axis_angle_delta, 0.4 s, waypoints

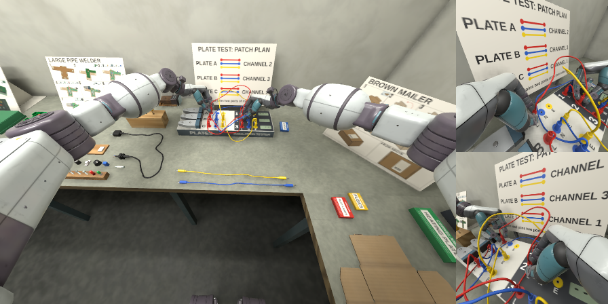R 880 -52 853, -19 63 -75, 97 25 -3, 0, tips 22 45 153, 24 70 154, 9 56 79. L 936 132 857, -25 -54 -80, -92 40 1, 0, tips 22 -44 153, 24 -70 155, 9 -56 78. Base. Camera 220 3 1353, 63 3 -77, 4 -100 0

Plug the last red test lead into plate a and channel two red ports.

right position: 0.0 0.0 -1.6; rotation: -0.45 0.86 0.24 0.4; thumb: 0.3 2.3 -0.9; index: 0.4 -2.2 -0.9; middle: 0.0 0.0 0.0
left position: 0.1 0.1 -1.7; rotation: 0.57 0.81 0.14 0.2; thumb: 0.2 -2.0 -0.7; index: 0.3 2.0 -0.8; middle: 0.0 0.0 0.0
base: 0.0 0.0 0.0
